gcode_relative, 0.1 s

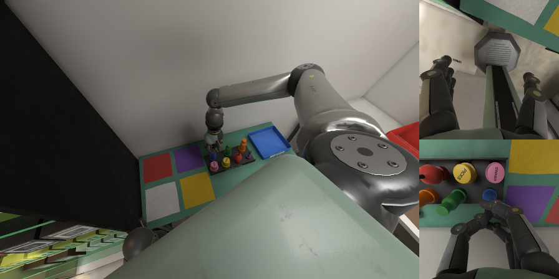R 452 -293 131, 1 1 -100, 19 98 1, 0, tips 0 -2 142, 23 -6 142, 0 9 146, -23 -6 142. L 210 106 102, 0 0 -100, 0 -100 0, 126, tips 0 76 145, 23 -74 147, 0 -74 147, -23 -74 147. Base. Camera 106 -45 807, 48 -32 -82, -55 -83 0

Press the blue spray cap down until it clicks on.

T1 G91 G1 X-0.5 Y-0.6 Z-0.7
T1 M100 (index) 0.0 0.9 -0.3
